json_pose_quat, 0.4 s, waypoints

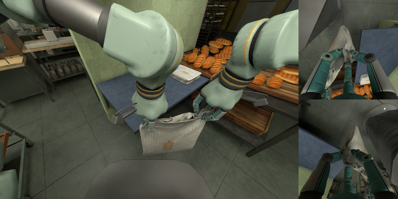R 341 -194 341, 17 2 -98, -62 78 -9, 4, tips 0 -9 147, 8 7 150, -10 4 148. L 311 3 340, 17 3 -98, 35 93 9, 6, tips 0 10 147, 13 -5 148, -8 -5 148. Base. Head 0 42. Camera 107 1 620, 74 0 -67, 0 -100 0
{"right": {"position": [0.341, -0.194, 0.341], "rotation": [0.085, -0.331, 0.940, -0.017], "gripper": 0.004, "thumb": [0.000, -0.009, 0.147], "index": [0.008, 0.007, 0.150], "middle": [-0.010, 0.004, 0.148]}, "left": {"position": [0.311, 0.003, 0.340], "rotation": [0.081, 0.181, 0.980, 0.031], "gripper": 0.006, "thumb": [0.000, 0.010, 0.147], "index": [0.013, -0.005, 0.148], "middle": [-0.008, -0.005, 0.148]}, "base": [0.000, 0.000, 0.000], "head": [0.000, 0.735]}

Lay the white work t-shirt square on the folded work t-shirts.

{"right": {"position": [0.342, -0.195, 0.341], "gripper": 0.008, "thumb": [0.000, 0.006, 0.139], "index": [-0.014, -0.008, 0.134], "middle": [0.012, -0.007, 0.134]}, "left": {"position": [0.311, 0.002, 0.340], "rotation": [0.081, 0.180, 0.980, 0.031], "gripper": 0.000, "thumb": [0.000, -0.004, 0.139], "index": [-0.008, 0.004, 0.136], "middle": [0.012, 0.008, 0.134]}, "base": [0.040, -0.084, 0.053]}
